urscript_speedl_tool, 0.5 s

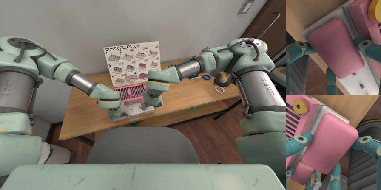R 38 460 298, -6 97 25, 24 26 -93, 59, tips 0 -44 146, 27 21 145, -27 21 145. L -144 529 276, -6 97 25, -25 -26 93, 60, tips 0 43 147, 28 -21 145, -28 -21 145. Base. Head 0 52. Camera 590, 0 79 61, 100 0 0

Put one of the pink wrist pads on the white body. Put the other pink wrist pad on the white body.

speedl(in_tool([0.000, 0.000, 0.000, 0.00, 0.00, 0.00]), a=5) # right
rq_move(176) # right
set_thumb([0.000, 0.000, 0.000]) # right
set_index([0.000, 0.000, 0.000]) # right
set_middle([0.000, 0.000, 0.000]) # right
speedl(in_tool([0.000, -0.002, 0.005, 0.00, 0.00, 0.00]), a=5) # left
rq_move(175) # left
set_thumb([0.000, 0.000, 0.000]) # left
set_index([-0.001, -0.003, 0.001]) # left
set_middle([0.001, -0.003, 0.000]) # left
set_base([0.000, 0.000, 0.000])
set_head([0.00, 0.00])
